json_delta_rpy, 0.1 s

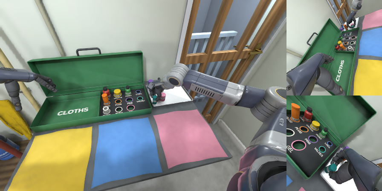R 573 -182 47, 0 0 -100, 97 25 0, 18, tips 15 29 124, 24 62 125, 6 60 125, -10 40 60, -21 40 54. L 502 296 202, -1 0 -100, -71 71 0, 96, tips 15 12 123, 21 -106 124, 4 -106 125, -13 -107 122, -28 -104 102. Base. Head -12 42. Camera 116 -17 499, 72 -15 -67, -21 -98 0

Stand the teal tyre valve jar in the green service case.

{"right": {"position": {"x": 0.2, "y": 0.4, "z": 2.4}, "grip": 0.03, "thumb": {"thumb_x": 0.1, "thumb_y": 1.0, "thumb_z": -1.0}, "ring": {"ring_x": 0.9, "ring_y": 0.9, "ring_z": -1.4}}}
